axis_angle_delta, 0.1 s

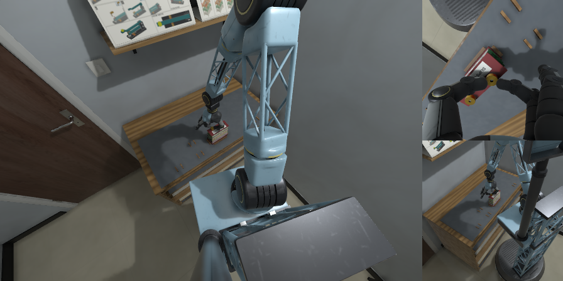R 538 19 948, 0 0 -100, 52 85 0, 16, tips 0 -22 158, 30 102 174, 0 17 160, -30 100 174. Base. Camera 4 184 1736, 48 -14 -86, -28 -96 0

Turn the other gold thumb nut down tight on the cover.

position: -0.1 -0.1 -0.1; rotation: 0.00 0.00 -1.00 29.1; gripper: 0.1; thumb: 0.0 0.5 -0.3; index: 0.0 -0.2 0.1; middle: 0.0 -0.7 -0.3; ring: 0.0 -0.2 0.1
base: 0.0 0.0 0.0
